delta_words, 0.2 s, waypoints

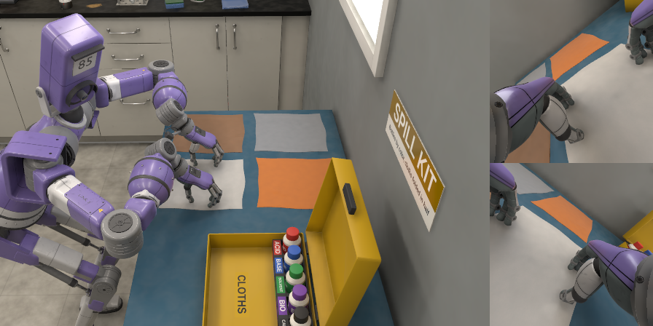R -137 1023 1115, 0 100 0, 100 0 1, 50, tips 15 14 124, 21 75 126, 4 84 125, -12 72 122. L -136 1023 1298, 1 100 0, -100 1 -1, 55, tips 15 -10 124, 21 -80 126, 4 -80 125, -12 -72 122. Base. Camera 1838, 0 62 78, 100 0 0

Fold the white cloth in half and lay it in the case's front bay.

R left 1 down 3 tipaway 0 close 18t500504500i500496499m500499500r500495500 L left 1 down 4 tipaway 0 close 15t500499500i500505500m500505500r500505500 B500500500
